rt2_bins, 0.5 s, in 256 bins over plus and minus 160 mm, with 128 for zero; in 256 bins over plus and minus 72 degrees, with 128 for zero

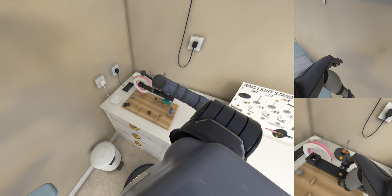R 455 -429 204, 29 9 -95, 31 -95 1, 26, tips 15 26 124, 23 67 125, 6 67 125, -10 42 56, -22 42 51. L 428 501 429, 76 -21 -61, -26 -96 0, 96, tips 15 12 123, 21 -106 124, 4 -106 125, -13 -107 122, -28 -104 102. Base. Head -42 49. Camera 108 -52 706, 48 -43 -76, -67 -74 0

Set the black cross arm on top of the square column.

0 122 74 182 127 131 129 223 128 128 128 128 128 128 128 128 128 128 128 128 128 128 128 128 128 128 128 128 128 0 128 128 128 128 128 128 128 128 128 128 128 128 128 128 128 128 128 128 128 128
